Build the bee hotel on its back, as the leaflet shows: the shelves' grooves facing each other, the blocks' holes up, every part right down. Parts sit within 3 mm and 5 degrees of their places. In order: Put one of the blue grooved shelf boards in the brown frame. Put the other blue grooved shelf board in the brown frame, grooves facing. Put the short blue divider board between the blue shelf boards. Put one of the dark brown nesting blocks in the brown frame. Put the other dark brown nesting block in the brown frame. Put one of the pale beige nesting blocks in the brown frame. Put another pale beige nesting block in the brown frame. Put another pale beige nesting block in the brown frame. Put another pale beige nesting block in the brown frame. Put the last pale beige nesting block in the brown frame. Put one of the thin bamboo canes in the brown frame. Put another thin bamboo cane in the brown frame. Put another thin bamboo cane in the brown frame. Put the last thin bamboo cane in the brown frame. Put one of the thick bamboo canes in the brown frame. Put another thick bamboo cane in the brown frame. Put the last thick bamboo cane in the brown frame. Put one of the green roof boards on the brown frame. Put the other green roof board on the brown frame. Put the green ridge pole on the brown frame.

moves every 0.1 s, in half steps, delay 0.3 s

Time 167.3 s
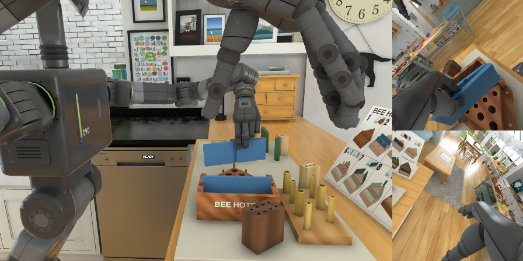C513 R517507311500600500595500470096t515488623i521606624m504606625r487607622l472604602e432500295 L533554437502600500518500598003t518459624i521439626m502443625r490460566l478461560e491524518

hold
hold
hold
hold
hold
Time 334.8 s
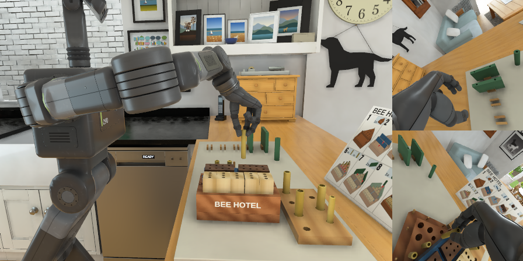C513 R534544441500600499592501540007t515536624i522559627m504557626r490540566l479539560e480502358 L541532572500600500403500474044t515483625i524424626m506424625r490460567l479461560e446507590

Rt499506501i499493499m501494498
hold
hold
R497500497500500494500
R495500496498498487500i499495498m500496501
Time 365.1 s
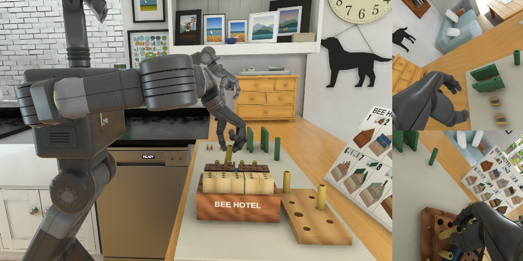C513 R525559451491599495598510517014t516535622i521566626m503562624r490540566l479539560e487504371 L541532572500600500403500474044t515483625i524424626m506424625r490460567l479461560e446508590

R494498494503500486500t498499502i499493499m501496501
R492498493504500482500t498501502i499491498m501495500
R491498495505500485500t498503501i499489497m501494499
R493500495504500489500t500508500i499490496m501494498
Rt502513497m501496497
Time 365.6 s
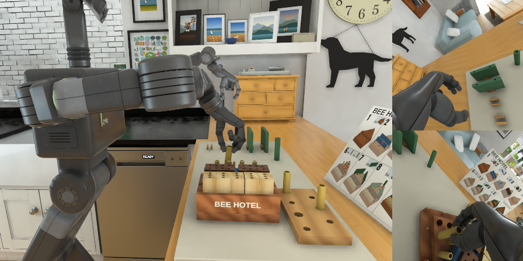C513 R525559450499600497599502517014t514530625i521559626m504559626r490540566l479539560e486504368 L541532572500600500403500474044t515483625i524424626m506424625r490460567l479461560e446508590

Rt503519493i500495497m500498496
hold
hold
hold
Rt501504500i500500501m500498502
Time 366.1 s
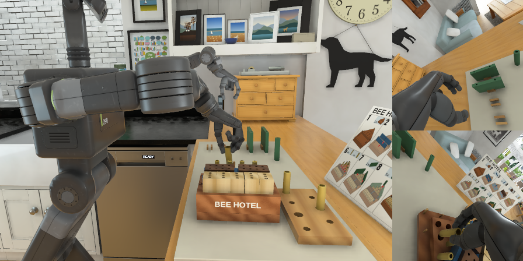C513 R525560450503600499599497517012t513532625i521558625m504559625r490540566l479539560e486505367 L541532572500600500403500474044t515483625i524424626m506424625r490460567l479461560e446508590

Rt501505499i499499501m499496502
R498498499t502507499i499497501m499494501
R497502501499500504500t502509498i499495500m500492499
R499504502498500506500t502511497i499493498m501492496
R498506499t501513496i500495498m502493495
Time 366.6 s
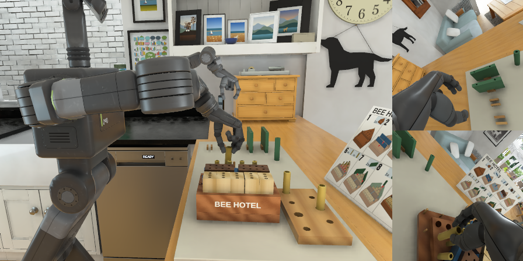C513 R525560450503600499599497517013t514532625i521560627m503559628r490540566l479539560e486505367 L541532572500600500403500474044t515483625i524424626m506424625r490460567l479461560e446508590

R499504497
R499504497
Rt498503499m500500498
R497502497t498504498m499499497
R497504497t498506498m499498497
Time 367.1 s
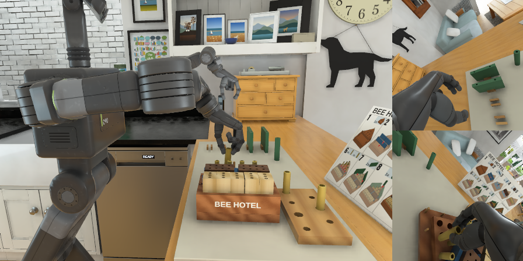C513 R525561450501600498599500517012t516533625i521560627m504559626r490540566l479539560e486505368 L541532572500600500403500474044t515483625i524424626m506424625r490460567l479461560e446508590

Rt499508498m499496497
R499504497t500510498m500495499
Rt501512498m501494500
R497504497
R496504499
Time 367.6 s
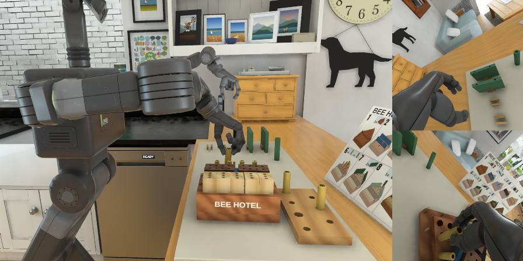C513 R525562450501600498599499517012t513532625i521559626m503559624r490540566l479539560e487506368 L541532572501600500403500474044t515483625i524424626m506424625r490460567l479461560e446508590

R499498497t500502499m501499499
Rt500502498m501498498
R499498497t500504497m502497497
R496498499t501507497m501495498
Rt502510497m501495498
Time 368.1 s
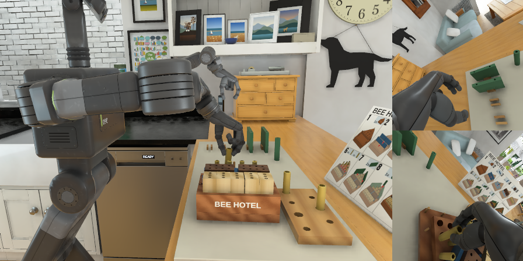C513 R525562450501600498599500517013t514531625i521559626m504559625r490540566l479539560e487506368 L541532572500600500403500474044t515483625i524424626m506424625r490460567l479461560e446508590

Rt502513497m500494499
hold
R498492499
R498486499
R499482497
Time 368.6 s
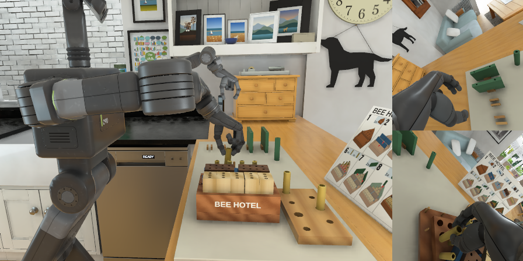C513 R525562450501600498599500517012t515532624i521560626m505559626r490540566l479539560e487506368 L541532572500600500403500474044t515483625i524424626m506424625r490460567l479461560e446508590

R497484497
R497488497
hold
hold
hold
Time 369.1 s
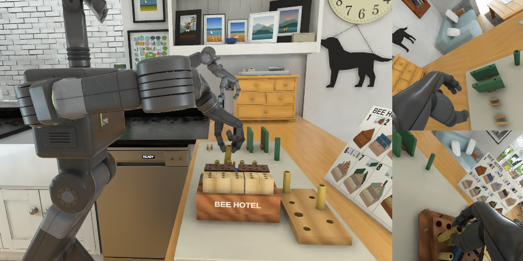C513 R525559450501600498599500517012t515532624i521560627m505559626r490540566l479539560e486504368 L541532572500600500403500474044t515483625i524424626m506424625r490460567l479461560e446508590

R498500499501500498500
R496502499500500494500
R495504496500500487500
R495504496501500485500
R495504496501500485500
R496502499501500490500
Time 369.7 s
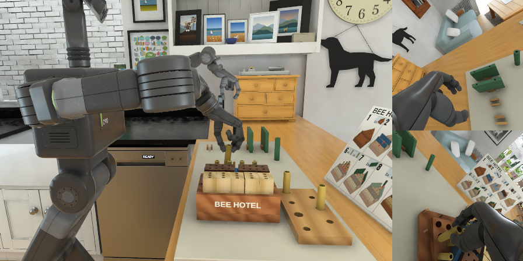C513 R525559450505600498599496517012t515532624i521560627m505559626r490540566l479539560e486505368 L541532572500600500403500474044t515483625i524424626m506424625r490460567l479461560e446508590

hold
R499498497501500498500
hold
hold
hold
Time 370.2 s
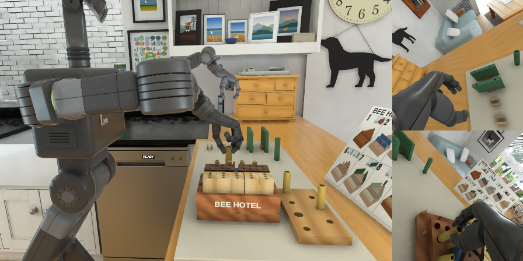C513 R525560450512599499598489517012t515532624i521560627m505559626r490540566l479539560e486506367 L541532572500600500403500474044t515483625i524424626m506424625r490460567l479461560e446508590

R496500499
R497502497501500498500
R497506497
R497506497
R496504499
R498502499
R498502499
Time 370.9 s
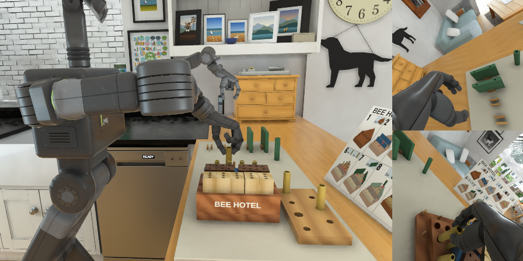C513 R525561450513599499598488517012t515532624i521560627m505559626r490540566l479539560e486506367 L541532572500600500403500474044t515483625i524424626m506424625r490460567l479461560e446508590

hold
R497500497
R497500497
R497502497
R498502499
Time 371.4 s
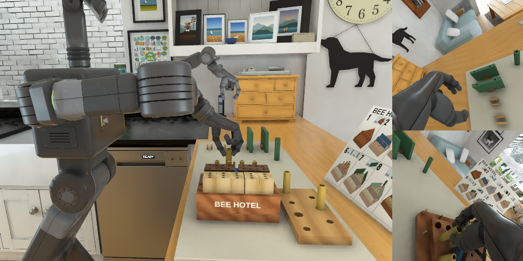C513 R524562450513599499598488517012t515532624i521560627m505559626r490540566l479539560e486507367 L541532572500600500403500474044t515483625i524424626m506424625r490460567l479461560e446508590

R498502499
hold
R499504497
R497506497
R497510497
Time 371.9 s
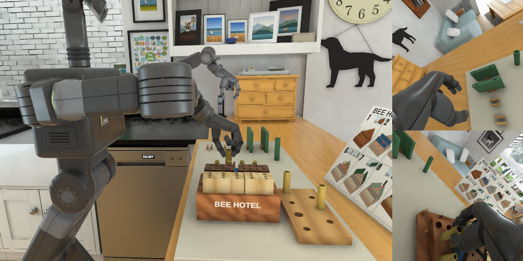C513 R524563450512599499598488517012t515532624i521560627m505559626r490540566l479539560e486507367 L541532572500600500403500474044t515483625i524424626m506424625r490460567l479461560e446508590

R496510499
R498512499
R498512499
R499512497
R497510497
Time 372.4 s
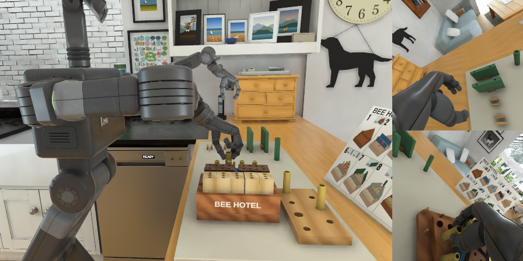C513 R524566450513599499598488517012t515532624i521560627m505559626r490540566l479539560e486509367 L541532572500600500403500474044t515483625i524424626m506424625r490460567l479461560e446508590

R497510497
R497510497
R499510497
hold
Rt499502500m499499499
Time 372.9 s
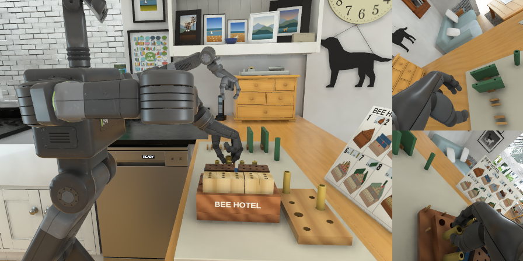C513 R524569450513599499598488517012t515532624i521560627m505559626r490540566l479539560e487511367 L541532572500600500403500474044t515483625i524424626m506424625r490460567l479461560e446508590

R499498497t499504500m498498498
Rt500506501m498497498
R499498497t501509500m499496498
Rt501512498m501495498
Rt502514495m502495498
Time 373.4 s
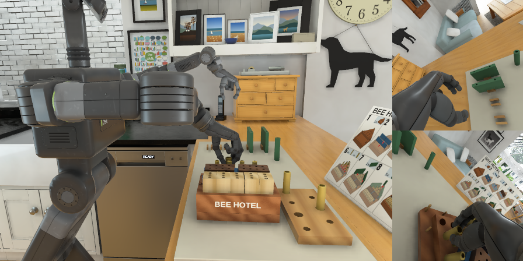C513 R525569450513599499598488517013t514531625i521559626m503559625r490540566l479539560e487511367 L541532572501600500403500474044t515483625i524424626m506424625r490460567l479461560e446508590

hold
Rt499501499i500496499m501499500
Rt499500501i500498500m499500500
R496496499t499499501i499500500
Rt500500501i499502500m499501500
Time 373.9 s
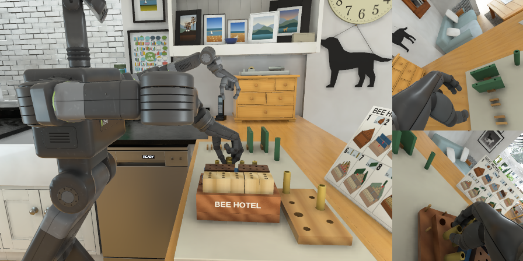C513 R525569450513599499598488517012t516533625i521560627m504559625r490540566l479539560e487511367 L541532572500600500403500474044t515483625i524424626m506424625r490460567l479461560e446508590

Rt500499500i500502500m499502500
Rt500498500i500503500m500503500
Rt500493499i500505500m500507500
Rt500491498i501509499m502512500
R498494499t500492498i502509499m502512500
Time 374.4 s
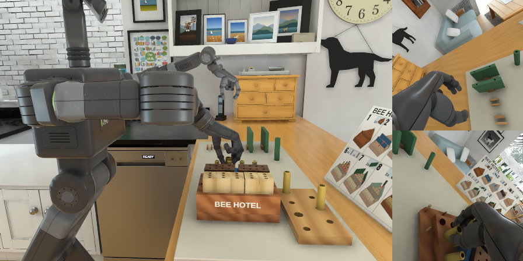C513 R524569450513599499598488517017t515530627i521562627m502561625r490540566l479539560e487511367 L541532572500600500403500474044t515483625i524424626m506424625r490460567l479461560e446508590

R498478499m503507500
R505460493t500499500i502503500m502501500
R528454474499504502500
R557460454501508504500t500501500i501500500
R582472436501512504500
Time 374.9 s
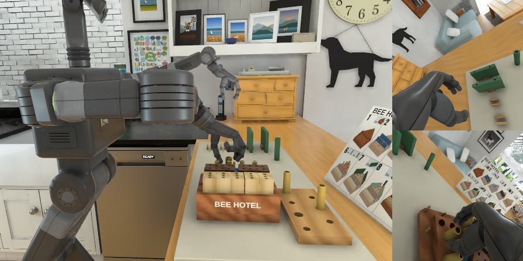C513 R525564449513599499598488516037t515521625i523573626m506574625r490540566l479539560e486509367 L541532572500600500403500474044t515483625i524424626m506424625r490460567l479461560e446508590

R595482425502512505500
R598492422502512507500
R598496422502512507500
R597498424502512505500
R600498423501512504500
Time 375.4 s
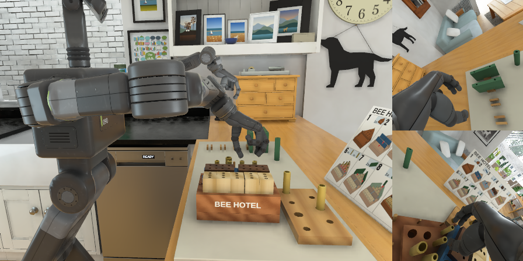C513 R544560435508600498599493508036t515521625i524572626m506573625r490540566l479539560e483506361 L541532572501600500403500474044t515483625i524424626m506424625r490460567l479461560e446508590

R600502423501512504500
R597508424502512505500
R590518426503512503500
R580526435501510503500
R557530454500508500500
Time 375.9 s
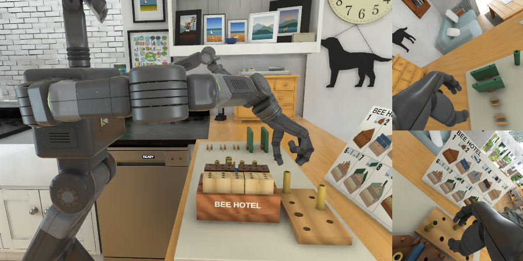C513 R568561417502600499600498498036t515521625i524572626m506573625r490540566l479539560e484509363 L541532572501600500403500474044t515483625i524424626m506424625r490460567l479461560e446508590

R530530475500504500500
R510518491
hold
hold
hold
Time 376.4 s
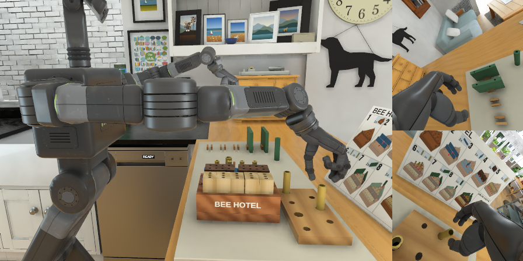C513 R580567408499600500600501493036t515521625i524572626m506573625r490540566l479539560e487514369 L541532572500600500403500474044t515483625i524424626m506424625r490460567l479461560e446508591

hold
R498514499
R497528501500502500500
R497538501
R498534499
R498524499
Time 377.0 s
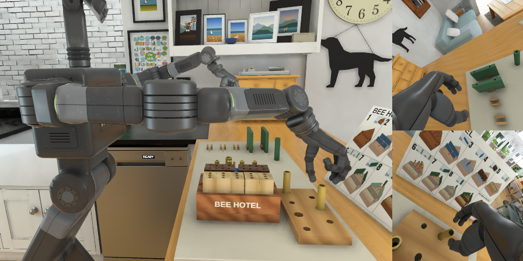C513 R580570408500600500600500492036t515521625i524572626m506573625r490540566l479539560e488515369 L541532572501600500403500474044t515483625i524424626m506424625r490460567l479461560e446508591

hold
hold
hold
Rt502512500i498491501m498489501
hold
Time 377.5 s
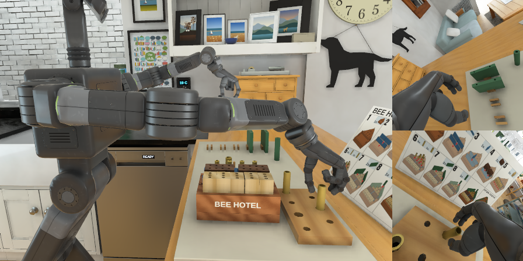C513 R581575408500600500600500492036t515521625i524572626m506573625r490540566l479539560e488517370 L541532572500600500403500474044t515483625i524424626m506424625r490460567l479461560e446508591

Ri498489500m499488500
Ri499492499m500493499
Rt500502500
Rt500504499i499492497m500496498
Rt499507498i499492496m500495497
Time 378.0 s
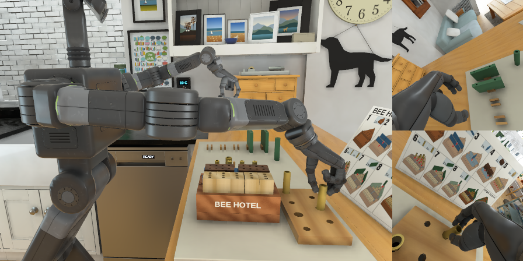C513 R581575408500600500600500492014t516531625i521561627m504560626r490540566l479539560e488517370 L541532572500600500403500474044t515483625i524424626m506424625r490460567l479461560e446508591

Rt500509498i499492497m500495497
Rt500512496i499491496m500495497
Rt501515496m500496498
Rt501518495i500490497m501496499
hold
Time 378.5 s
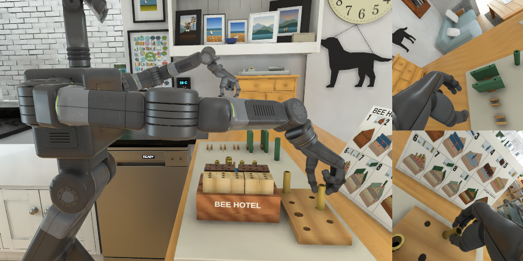C513 R581575408500600500600500492012t515531625i521558625m504558624r490540566l479539560e488517370 L541532572500600500403500474044t515483625i524424626m506424625r490460567l479461560e446508591

hold
R497480497
R496460499
R496428499
R495410502501498498500
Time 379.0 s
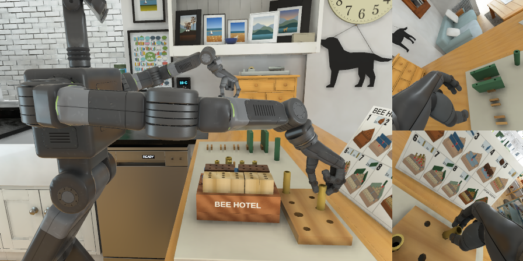C513 R581573408500600500600500492012t516533625i522559626m504559626r490540566l479539560e488517370 L541532572500600500403500474044t515483625i524424626m506424625r490460567l479461560e446508591

R483396511500492500500
R465398526500484500500
R447408543500476500500
R432428554500470500500
R421452565501464503500
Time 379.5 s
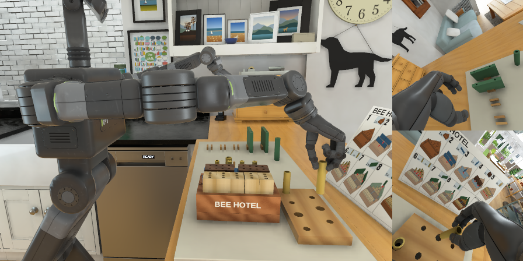C513 R578554411500600500600500497012t516533625i522559626m504559626r490540566l479539560e486507368 L541532572500600500403500474044t515483625i524424626m506424625r490460567l479461560e446508591

R416470570501462503500
R412486575501460503500
R414494575500460500500
R414498575500458500500
R412500573500458500500
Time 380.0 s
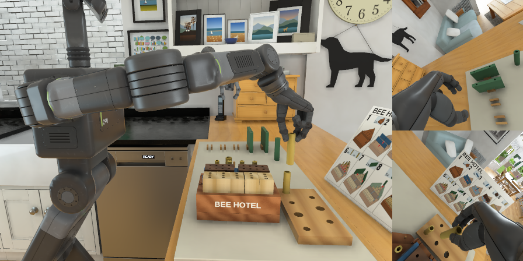C513 R558543429500600500596500529012t516533625i522559626m504559626r490540566l479539560e483502362 L541532572500600500403500474044t515483625i524424626m506424625r490460567l479461560e446508591

R416500570501462503500
R422502564501466503500
R439504551502472501500
R459504532500480500500
R479502516
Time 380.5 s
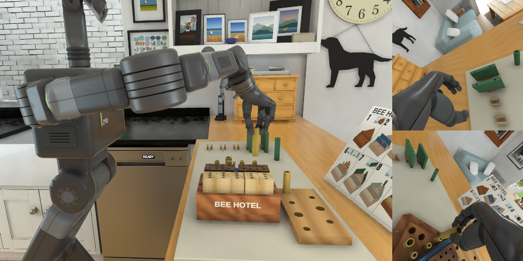C513 R538544446500600499582500557012t516533625i522559626m504559626r490540566l479539560e482502361 L541532572500600500403500474044t515483625i524424626m506424625r490460567l479461560e446508590

hold
R496498499
hold
hold
hold
R497512497
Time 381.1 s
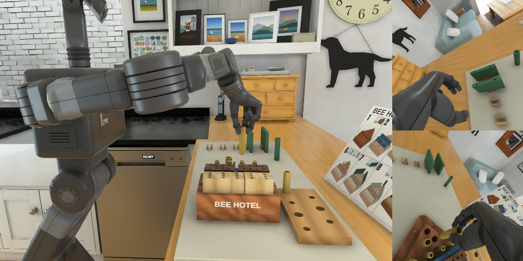C513 R535544449500600499578501562012t516533625i522559626m504559626r490540566l479539560e483503362 L541532572500600500403500474044t515483625i524424626m506424625r490460567l479461560e446508590

R497526497e501510498
R497546497e499514496
R497554497501500498500e501524496
R499550497e503524499
R497536497
R497520497
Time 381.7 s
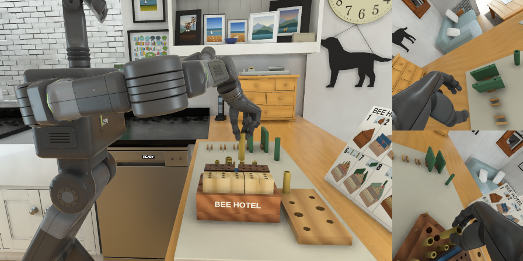C513 R535552449500600499579500562012t516533625i522559626m504559626r490540566l479539560e483506361 L541532572500600500403500474044t515483625i524424626m506424625r490460567l479461560e446508590

hold
hold
hold
R498498499
R498500499
R498504499
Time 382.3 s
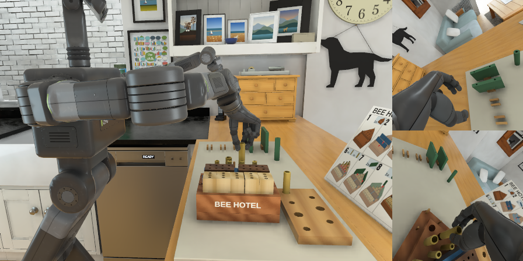C513 R535557449501600500578500562012t516533625i522559626m504559626r490540566l479539560e483508361 L541532572500600500403500474044t515483625i524424626m506424625r490460567l479461560e446507591

R499508497
R499510497
R499510497
R499510497
R496510499
R496508499
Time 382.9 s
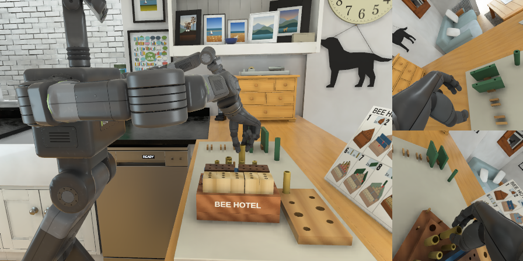C513 R535559449501600500578500562012t516533625i522559626m504559626r490540566l479539560e483509361 L541532572500600500403500474044t515483625i524424626m506424625r490460567l479461560e446507590

R496504499
R499502497
hold
R499502497
hold
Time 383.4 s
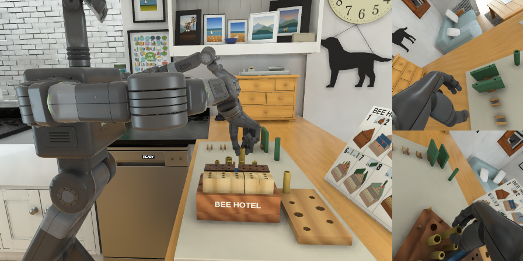C513 R535562449501600500578500562012t516533625i522559626m504559626r490540566l479539560e483511361 L541532572500600500403500474044t515483625i524424626m506424625r490460567l479461560e446507590

R496502499
hold
R496502499
R499500497
R499502497
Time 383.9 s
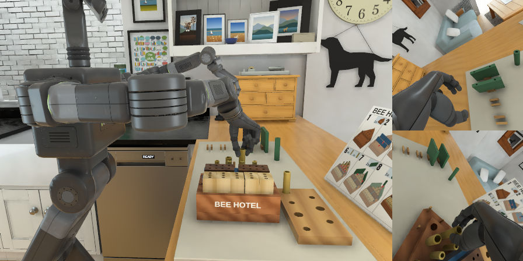C513 R535562449501600499578500562012t516533625i522559626m504559626r490540566l479539560e483511361 L541532572500600500403500474044t515483625i524424626m506424625r490460567l479461560e446507590

R499504497
R499508497
R496510499
R496510499
R496510499
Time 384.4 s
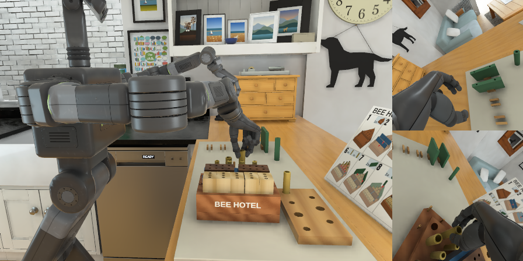C513 R535564449501600500578500562012t516533625i522559626m504559626r490540566l479539560e483512361 L541532572500600500403500474044t515483625i524424626m506424625r490460567l479461560e446507590

R499512497
R499512497
R497512497
R497510497
R497510497
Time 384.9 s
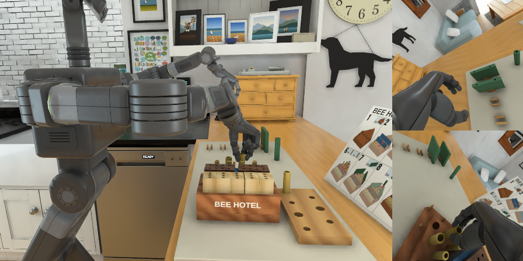C513 R535567449501600500578500562012t516533625i522559626m504559626r490540566l479539560e483513361 L541532572500600500403500474044t515483625i524424626m506424625r490460567l479461560e446507590

R498506499
R498502499
R498500499
hold
hold
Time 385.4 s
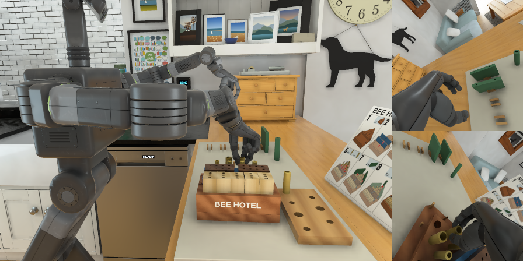C513 R535569449501600500578500562011t516533625i522559626m504559626r490540566l479539560e484515361 L541532572501600500403500474044t515483625i524424626m506424625r490460567l479461560e446507590

R499498497t499501500i499499500m500499500
Ri500499500m500499500
Rt500499500i500501500m500501500
Rm500501500
Rt500499500i500502500m500502500
Rt500498500i500503500m500503500
Rt500495499i500506499m500506499
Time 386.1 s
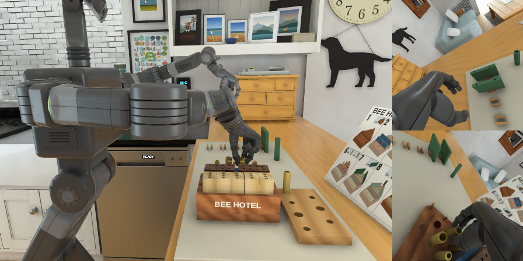C513 R535569449501600499578500562015t515530625i522561626m504560626r490540566l479539560e484515361 L541532572500600500403500474044t515483625i524424626m506424625r490460567l479461560e446507590

R496494499t500495499i501507499m501507499
R496480499i501505500
R498466499i502502500m502503500
R499458497
R497460497m501500500
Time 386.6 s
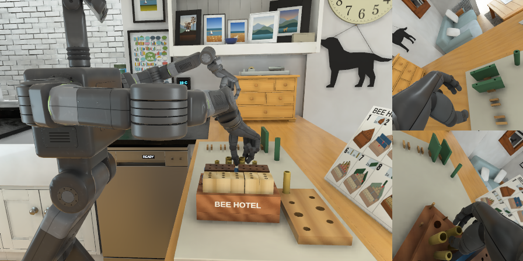C513 R535568449501600500578500562027t515525624i522568625m505568625r490540566l479539560e483514361 L541532572500600500403500474044t515483625i524424626m506424625r490460567l479461560e446507590

R497474497
hold
Rt500501500
hold
R498498499
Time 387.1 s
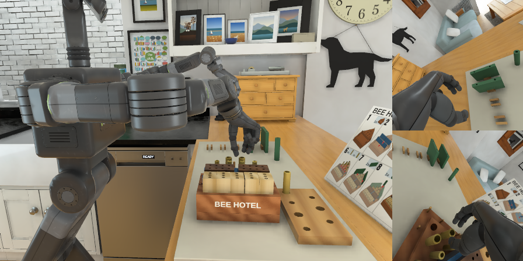C513 R535561449501600500578500562028t515525624i524568625m506568625r490540566l479539560e483511361 L541532572501600500403500474044t515483625i524424626m506424625r490460567l479461560e446507590

R503496497500502500500t500496500i500504500m500504500
R510494491500508500500
R523492483500518500500
R538494476500528500500
R549494471500536500500
R554496468500540500500
R556496467500540500500
